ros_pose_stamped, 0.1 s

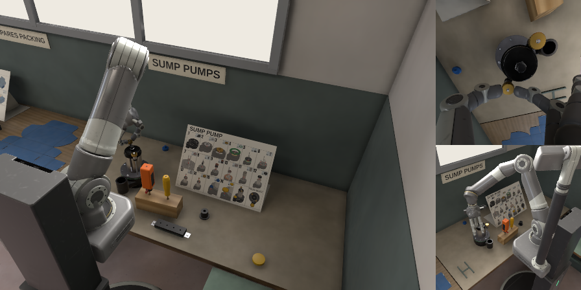R 527 199 196, 1 0 -100, -95 33 -1, 19, tips 0 -23 158, 30 124 157, 0 20 160, -30 125 157. Base. Camera -397 -571 1029, 76 28 -59, 37 -93 4
pose: {position: {x: 0.5272, y: 0.1986, z: 0.1956}, orientation: {x: -0.580, y: 0.815, z: -0.001, w: 0.005}}
gripper: {position: 0.0195}
thumb: {thumb_x: 0.0000, thumb_y: -0.0227, thumb_z: 0.1583}
index: {index_x: 0.0303, index_y: 0.1244, index_z: 0.1571}
middle: {middle_x: 0.0000, middle_y: 0.0201, middle_z: 0.1599}
ring: {ring_x: -0.0303, ring_y: 0.1249, ring_z: 0.1568}
base: {forward: 0.0000, left: 0.0000, turn_left: 0.000}

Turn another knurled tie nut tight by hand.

pose: {position: {x: 0.5267, y: 0.1994, z: 0.1954}, orientation: {x: -0.496, y: 0.869, z: -0.002, w: 0.005}}
gripper: {position: 0.0176}
thumb: {thumb_x: 0.0000, thumb_y: -0.0227, thumb_z: 0.1579}
index: {index_x: 0.0303, index_y: 0.1241, index_z: 0.1572}
middle: {middle_x: 0.0000, middle_y: 0.0191, middle_z: 0.1589}
ring: {ring_x: -0.0303, ring_y: 0.1250, ring_z: 0.1572}
base: {forward: -0.0002, left: 0.0000, turn_left: 0.000}
